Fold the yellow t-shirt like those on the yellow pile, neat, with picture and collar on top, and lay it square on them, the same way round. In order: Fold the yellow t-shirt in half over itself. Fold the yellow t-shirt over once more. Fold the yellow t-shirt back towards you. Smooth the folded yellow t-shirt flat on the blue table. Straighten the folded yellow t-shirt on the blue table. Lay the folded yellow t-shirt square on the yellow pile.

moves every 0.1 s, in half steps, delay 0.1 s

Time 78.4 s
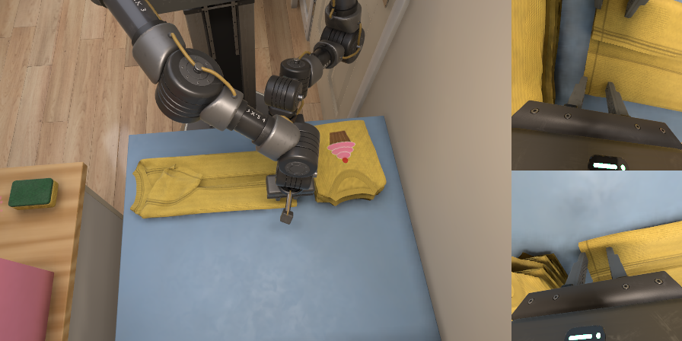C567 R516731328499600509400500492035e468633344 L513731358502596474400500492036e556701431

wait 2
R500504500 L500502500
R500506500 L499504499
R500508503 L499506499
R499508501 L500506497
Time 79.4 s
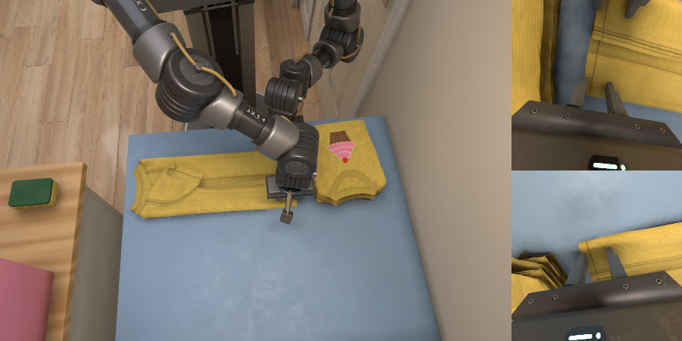C567 R516732328499600508400500491035e468633345 L514732358502596474400500492031e556701432

hold
R499506501
L499506499
R499506501501500501495 L499506499500500500496
hold
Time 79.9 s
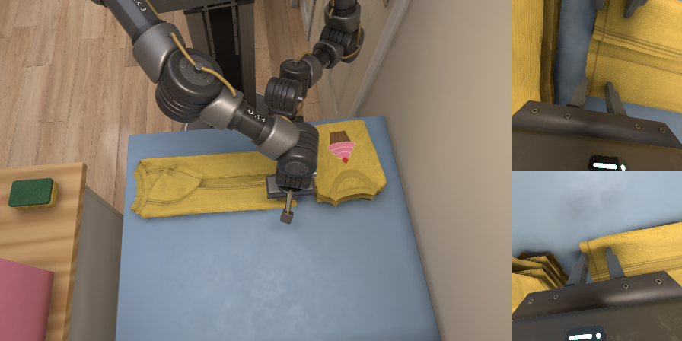C567 R516732328500600508400500491031e468633344 L513732358502596474400500492031e556701432

L501506499
R499508501
R499508501501500501495 L501506499501500501495
R499506501
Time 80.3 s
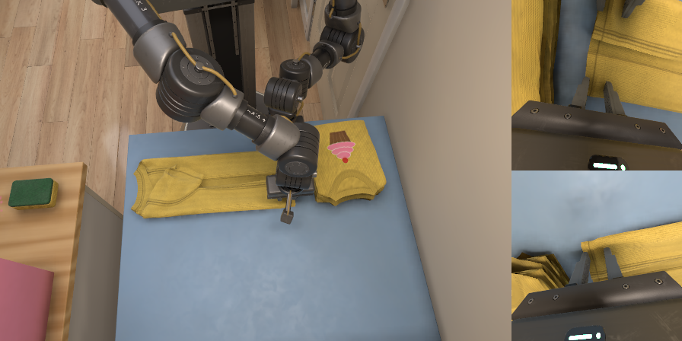C567 R516732328499600508400500491027e468633345 L513732358502596474400500492028e556701432

hold
hold
R499508501500500500495 L500506500500500500494
hold
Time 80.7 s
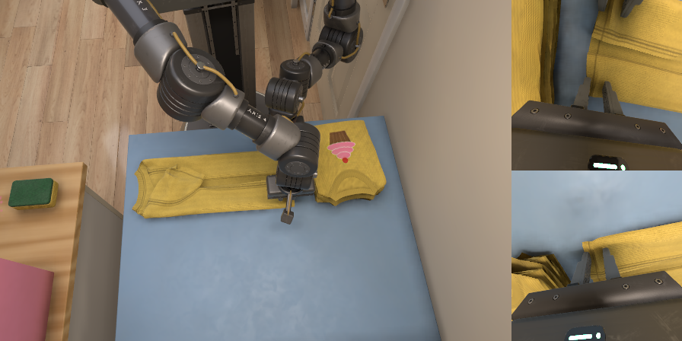C567 R516732328499600508400500491022e468633345 L514732357502597474400500492023e555701432

R499506501
hold
R497506500501500501495 L500506500500500500495
hold
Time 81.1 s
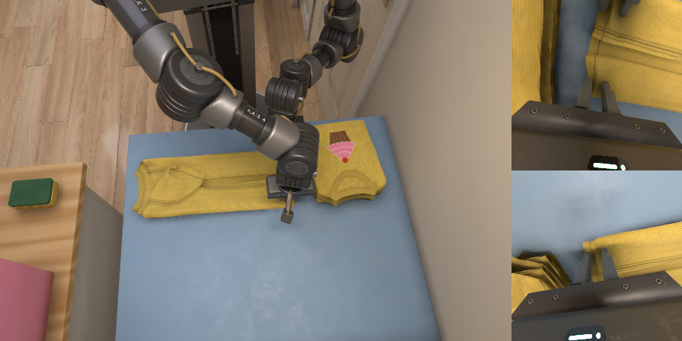C567 R516732328499600508400500491014e468633345 L514732358502596474400500492014e556701432

R497508500
hold
R499506501500500500493 L499508499501500499493
R499506501500500500493 L499508499501500499493
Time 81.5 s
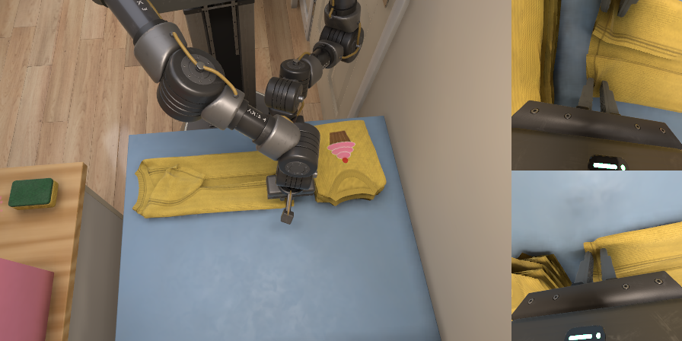C567 R516732328499600508400500491014e468633345 L514732358502596473400500492014e556701432

R497508500 L501506499
L501506499
R497506500501500501500
L501506499500500500495
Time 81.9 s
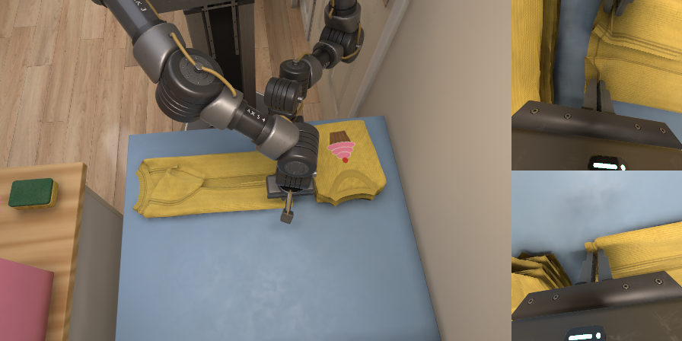C567 R516732328500600508400500491006e468633345 L513732358502596474400500492004e556701431

R497508500
hold
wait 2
L499508499
hold
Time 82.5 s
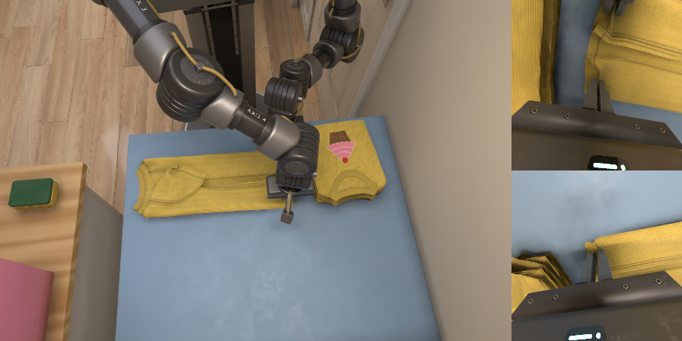C567 R516732328499600508400500491006e468633345 L513732357502596474400500492002e556701432

R497506500 L501506499
L501506499
R497508500
hold
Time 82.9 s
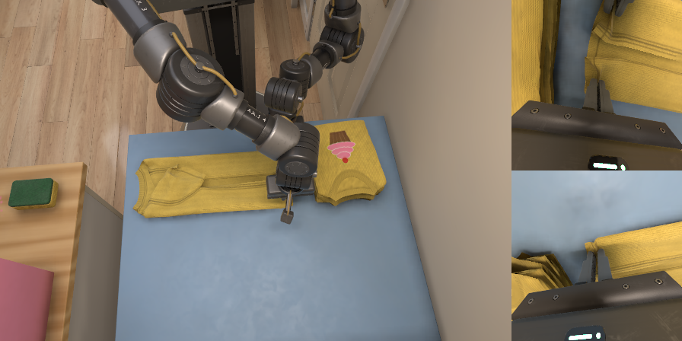C567 R516732328499600508400500491006e468633345 L513732357502596474400500492002e556701432

hold
hold
R497506500
L501508499
R497508500
hold
L501506499
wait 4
R497506500 L501508499
hold
R497508500
L501506499
hold
hold
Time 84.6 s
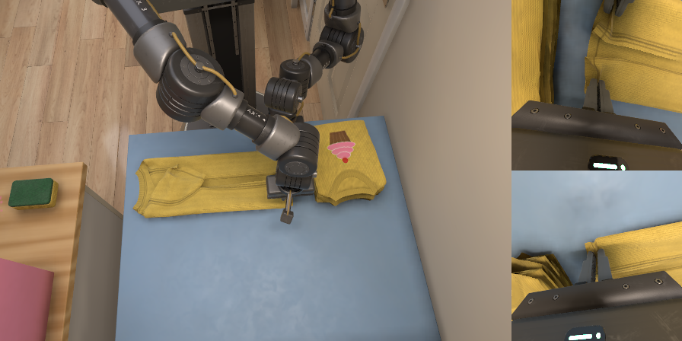C567 R516732328499600508400500491006e468633345 L513732357502596474400500492002e556701432

hold
hold
L501508499
hold
hold
L501506499
hold
hold
R497506500
hold
L501508499
R499508501
L500506500
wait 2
L501508499
R497506500
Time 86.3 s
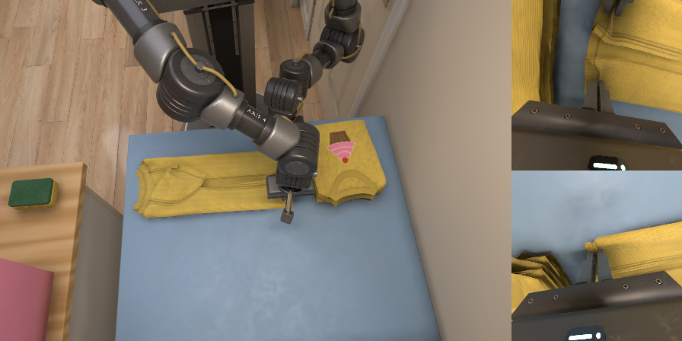C567 R516732328499600508400500491006e468633345 L513732358502596474400500492002e556701432

L501506499
hold
R499508501
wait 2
R497504500 L501504499
R497494500e500492503 L501494499e497488503
R497480500e501478504 L500478500e497472503
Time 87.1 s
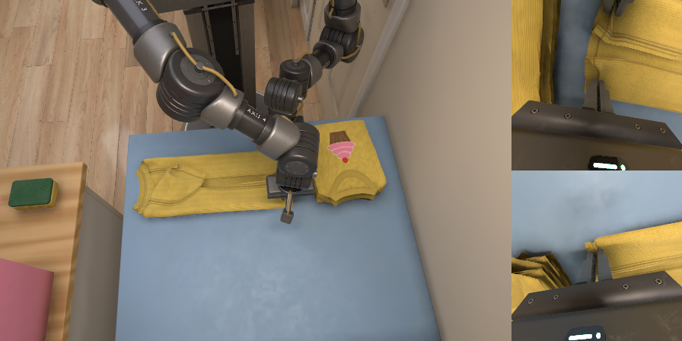C567 R516732328499600508400500491006e468633345 L513732357502596474400500492002e556701432

R500462500500500500495e503460503 L499460499e499458501
R500448503e499450499 L499448501e500454497
R500442503e497446494 L500442500e502452496
R500448500e497450497 L500448500e501454499
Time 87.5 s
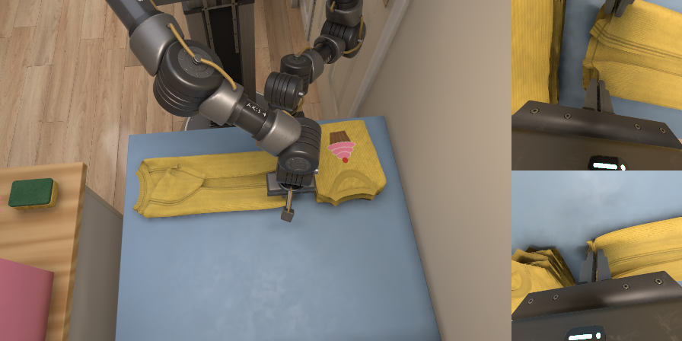C567 R516725328499600508400500491003e468626345 L513725357502596474400500492002e556694432

R500454497e500454500 L500454500e500454500
R500458500e501456501 L500458500e499456501
R500456500e501456501 L500456500e500454500
R499454501e500454500 L499454501e500454500
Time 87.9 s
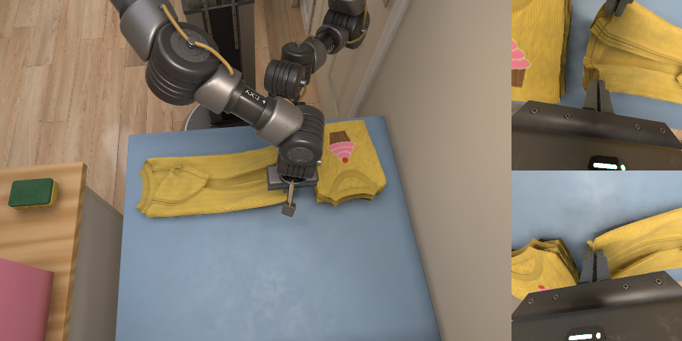C567 R516715328499600508400500491003e467617344 L514715357502596474400500492002e556685431

R500454500e500454500 L499454501e500454500
R500454500e500454500 L500456500e500454500
R500456500e500456500 L500456500e500456500
R500456500e500456500 L500456500e500456500
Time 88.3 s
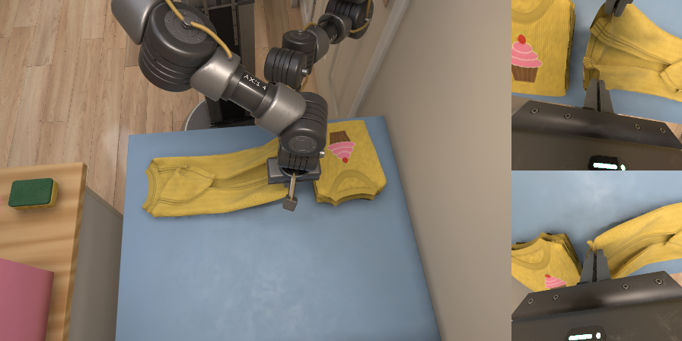C567 R516705328499600508400500491003e468606344 L513705357502596474400500492002e556674431

R500464500e504462504 L500464500e500456503
R500478500e505474509 L500478500e500464506
Le500482506
hold
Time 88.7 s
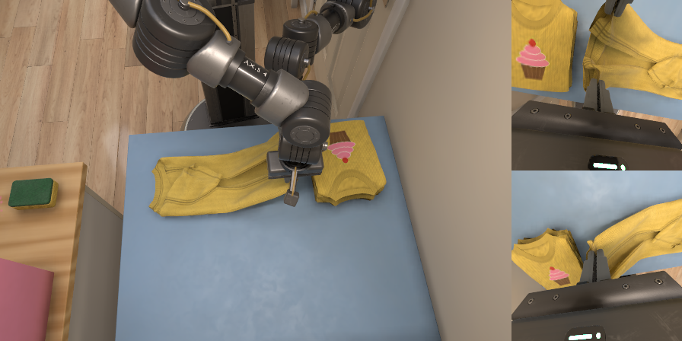C567 R516699328499600508400500491003e468600345 L513699357502596474400500492002e555667432

hold
hold
hold
hold
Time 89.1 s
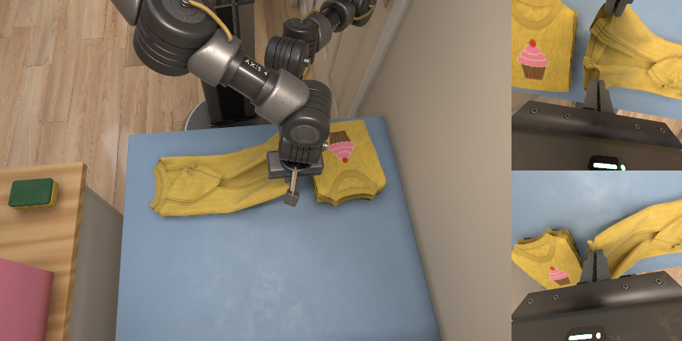C567 R516699328499600508400500491003e468600345 L513699357502596474400500492002e555667432

hold
R500498500500496500500 L494498500500494500500
R500498500500490500500 L489498497501488501500
R499496501500482500500 L482496495501482501500
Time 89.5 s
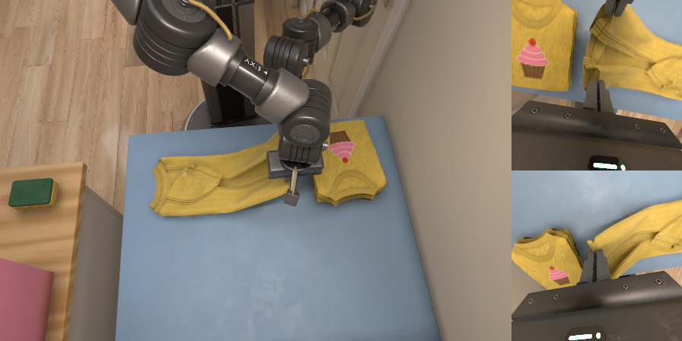C567 R516699328499600508401500490003e468600345 L513699357503596474401500490002e556667432

R499496501500478500500 L478494494500480500500
R497496500501476499500 L476494495500476500500
R499496499501478499500 L476496495500476500500
R499496499500480500500 L477496497501480501500
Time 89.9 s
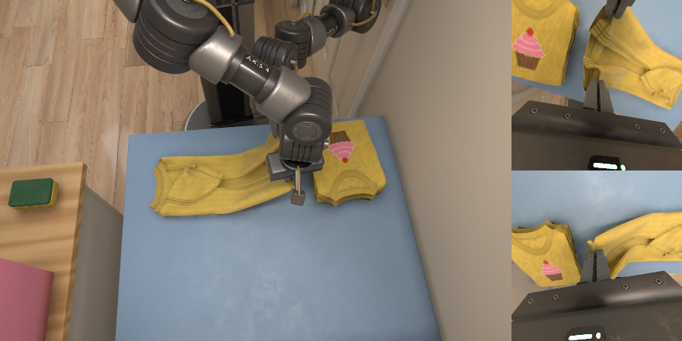C567 R516699328498600509403500475003e469599345 L509698356506597475403500475002e556666425

R500498500500484500500 L483496497500484500500
L492496500
L497498500500496500500
hold
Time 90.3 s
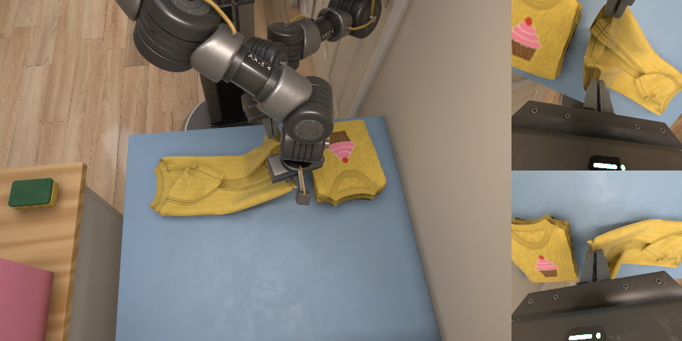C567 R516698328497600509406500467003e469598345 L506697356509597475406500466002e555665421

hold
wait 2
B500500497
B500500487
B500500472
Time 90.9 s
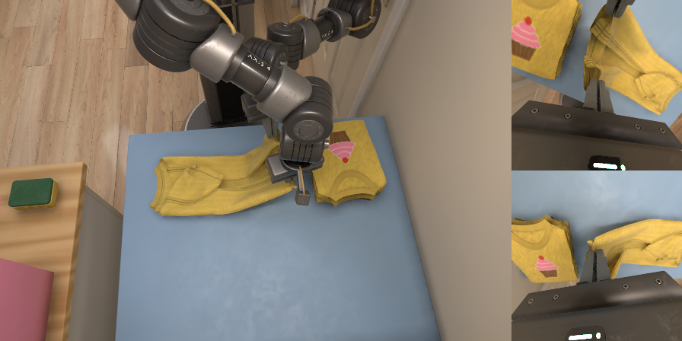C567 R515698328497600509405500467003e469598345 L505697356508597476406500467002e555665421

R496498498 L497500500 B500500456
B500500444
L493500498 B500500435
R497500500 B500500427
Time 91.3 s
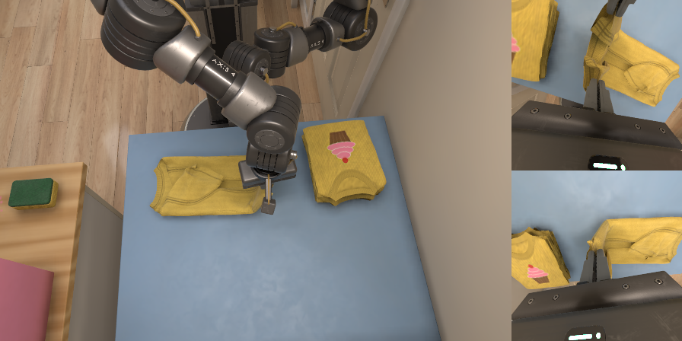C567 R495698322499600509402500483003e452598347 L490698352505597475402500482002e549665408

B500500424
B500500422
B500500424
B500500430
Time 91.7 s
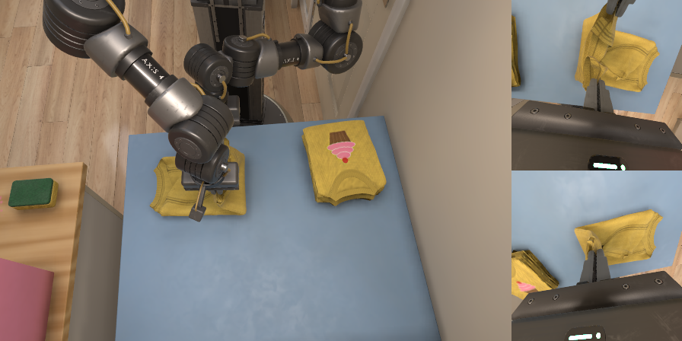C567 R470698320500600509400500502003e436598352 L471697350500597474400500501002e541665396

B500500439
B500500451
R504500502 L503498500 B500500464
B500500478
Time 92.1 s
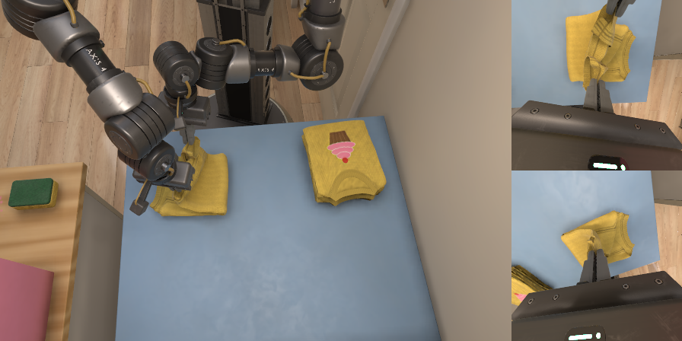C567 R449698323502600509402501518003e419598360 L454697352496597475401500517002e530665384

R506500500
L504500499
hold
hold
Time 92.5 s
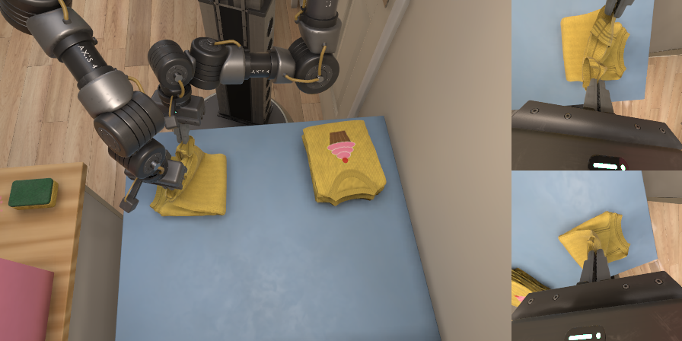C567 R446698323502600509402500520003e416598362 L453697352495597475402500520002e528665382

L499500501
hold
hold
hold
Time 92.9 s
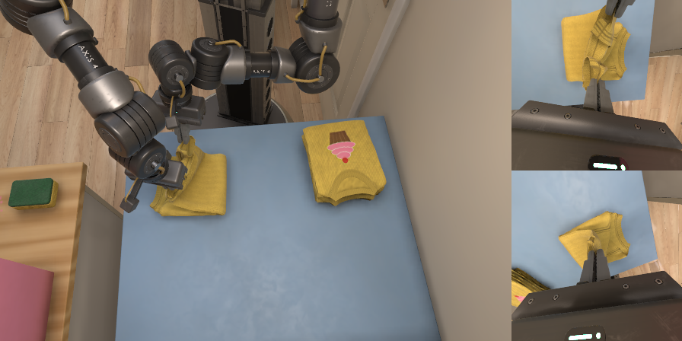C567 R446698323502600509402500520003e416598362 L452697352495597475402500520002e528665382

hold
hold
hold
hold
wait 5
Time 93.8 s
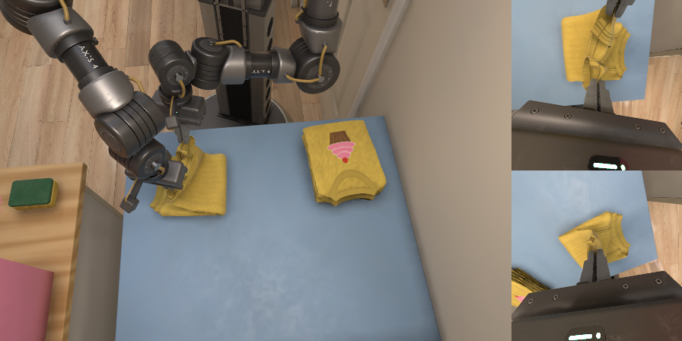C567 R446698323502600509402500520003e416598362 L453697352495597475402500520002e528665382

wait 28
B500500505
B500500516
B500500531
L503500500 B500500546
R506500500 B500500558
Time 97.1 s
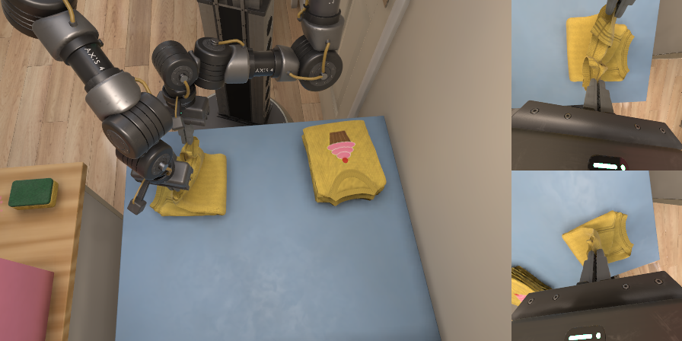C567 R451698322502600509401501516003e419598360 L456697351496597475401500516002e531665385

L506500500 B500500568
R504500502 B500500573
B500500577
B500500577
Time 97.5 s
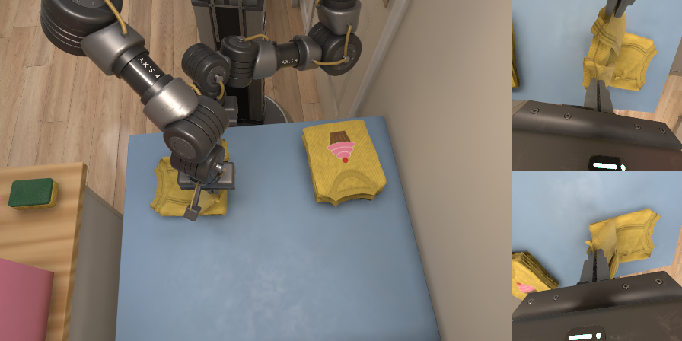C567 R476698321500600509400500498003e437598352 L475697350501597474400500498002e542665397

L500500500500498500500 B500500573
B500500566
B500500557
L497498500 B500500546
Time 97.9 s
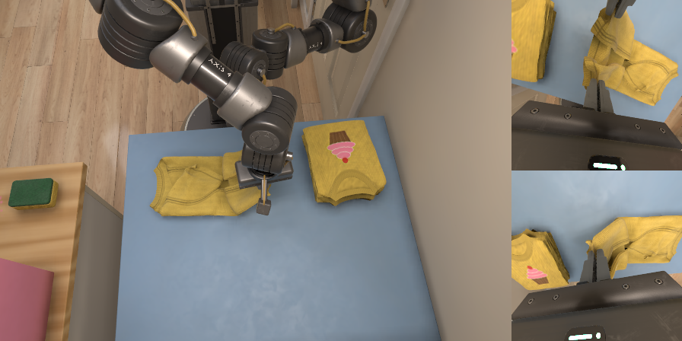C567 R503698324498600509403500477003e459598347 L496697353506597475403500476002e551665412

B500500532
R496498498 B500500517
L497500500
L496500498
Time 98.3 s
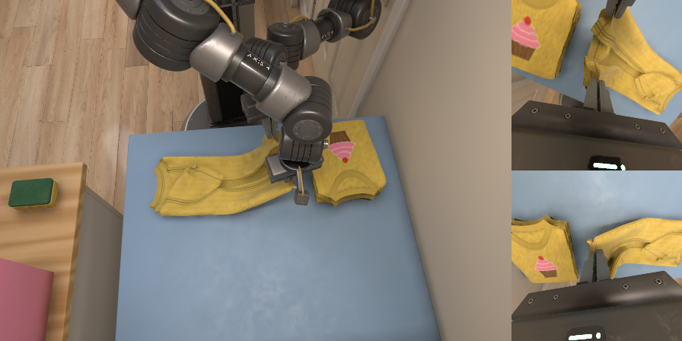C567 R515698328497600509405500467003e469598346 L506697356508597476406500466002e555665420

hold
R500500500
hold
hold
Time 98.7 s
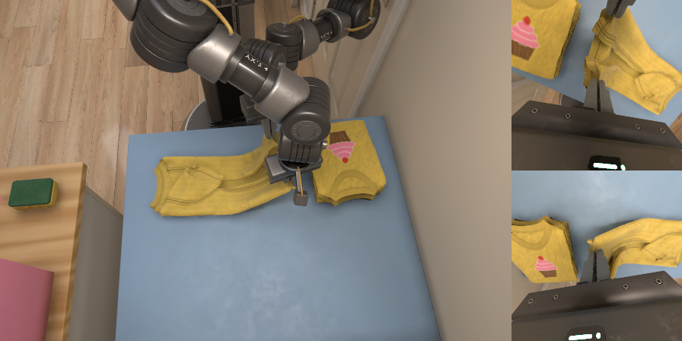C567 R515698328497600509405500468003e469598345 L505697355509597476406500466002e554665420

hold
hold
hold
R500502500 L500502500
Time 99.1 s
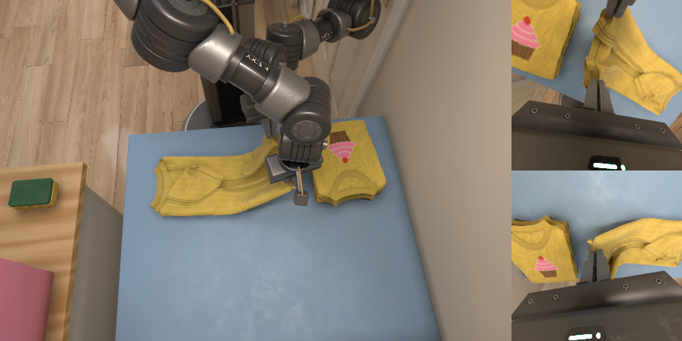C567 R515698328497600509405500468003e469598345 L505697355509597476406500466002e554665420

R500510500e500512500 L500510500e500512500
R500528500e500528500 L500528500e500528500
R500544500e500544500 L500544500e500542500
R500554500e503552503 L500554500e500546503
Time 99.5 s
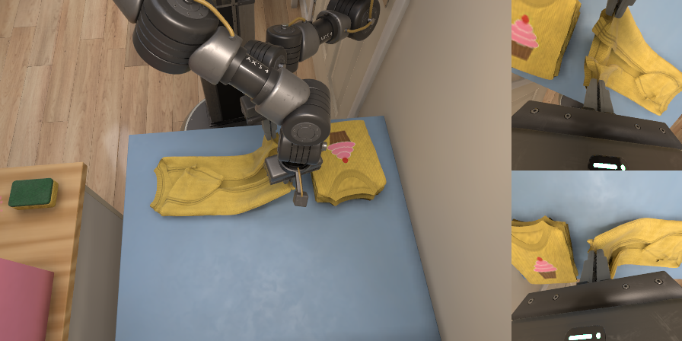C567 R515701328497600509405500468003e469601345 L505700355509597476406500466002e554667420

R500554500e504552504 L500554500e500548503
R500548500e501548501 L500548500e501546501
R500536500e497538494 L500536500e500544497
R500520500e496524493 L500520500e500532494
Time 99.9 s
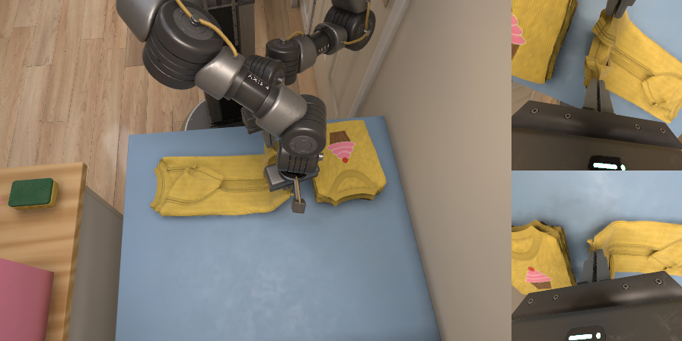C567 R515711328497600509405500468003e469611346 L505710355509597476406500466002e554676421

hold
hold
hold
hold
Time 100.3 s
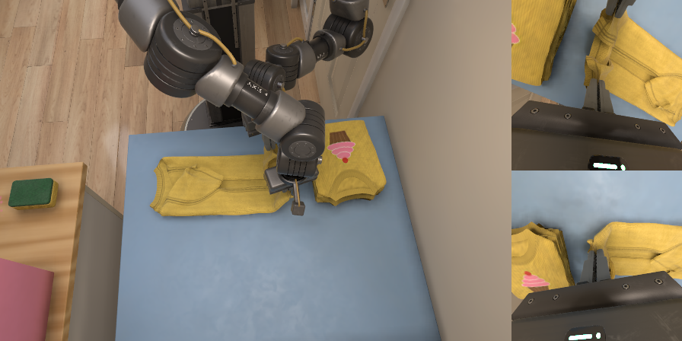C567 R515714327497600509405500468003e469613345 L505713355509597476406500466002e554680420

hold
hold
B500500498
B500500489
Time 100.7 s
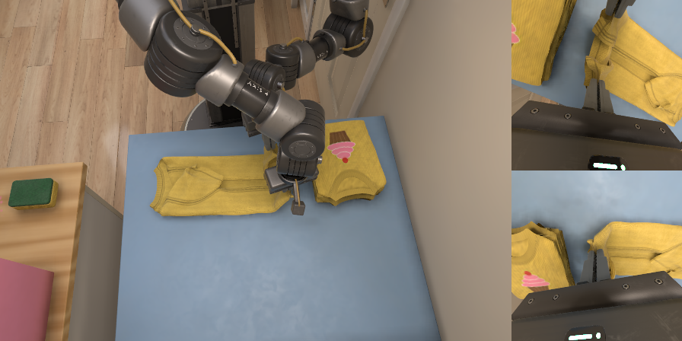C567 R515714327497600509405500468003e469614345 L505713355509597476406500466002e554680420

B500500473
R497500500 L497500500 B500500457
R493500498 B500500443
B500500434
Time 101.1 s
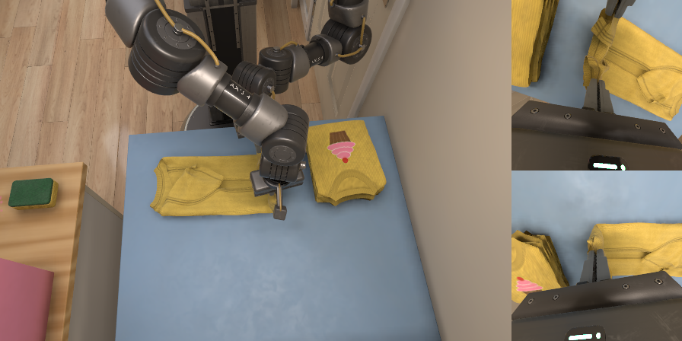C567 R504714325498600509403500476003e462614346 L497713353506597475403500474002e552680415

L497500500 B500500427
B500500424
B500500425
B500500430
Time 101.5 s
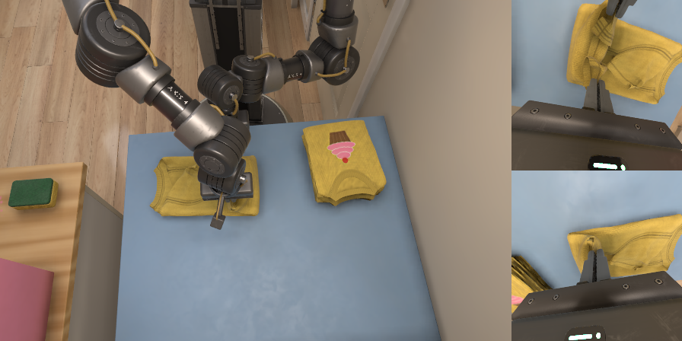C567 R477714321500600509400500496003e441613350 L476713350501597475400500495002e543680399

L500498500500502500500 B500500437
B500500448
L501500501 B500500463
R503500500 B500500479
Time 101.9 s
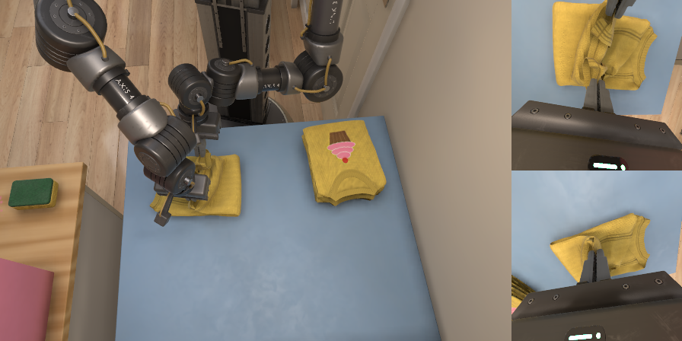C567 R455714322502600509401501513003e423613357 L459713351497597475401500513002e533680387

hold
R506500500 L503500500
hold
hold
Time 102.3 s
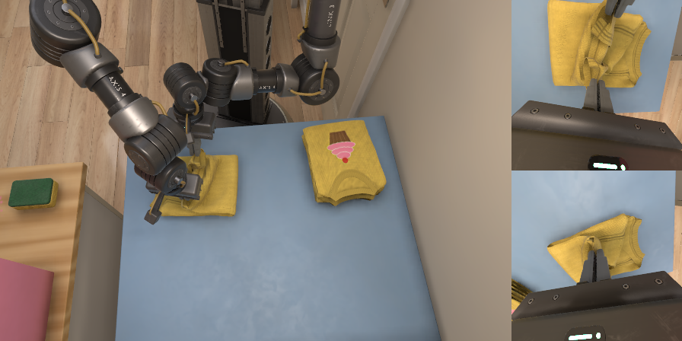C567 R453714322502600509401500516003e420614359 L457713351496597475401500515002e531680385

hold
hold
R499502501500500497500 L497502500499500499500
R497504500499498493500 L494504500500498497500
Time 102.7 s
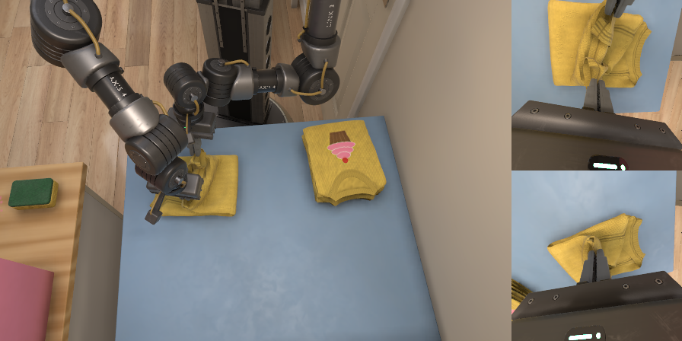C567 R453714322502600509401500516003e420614359 L457713351496597475401500515002e531680385

R494506500499498490500 L490506501500498494500
R489508500499496487500 L487508501499496493500
R486510500499496482500 L483510502499496490500
R486512500499494479500 L483512502497494489500
